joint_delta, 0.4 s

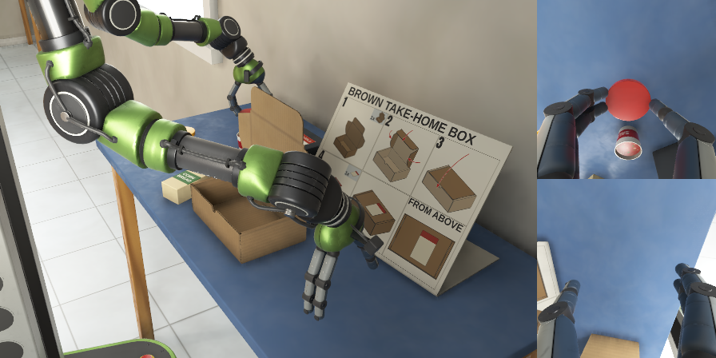R joints 36 6 78 43 -64 101, 502 -439 919, 11 -4 -99, -88 -47 -8, 126, tips 0 -75 146, 12 74 147, -12 74 147. L joints 28 14 63 36 -56 113, 544 407 888, -2 1 -100, 92 -40 -2, 56, tips 0 40 145, 12 -33 147, -12 -33 147. Torso joints 839. Base. Camera 196 -1121 1528, 22 84 -49, 97 -26 -1

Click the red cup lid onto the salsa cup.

L433406663516356420485t500490499i500508499m500508499 B500500500
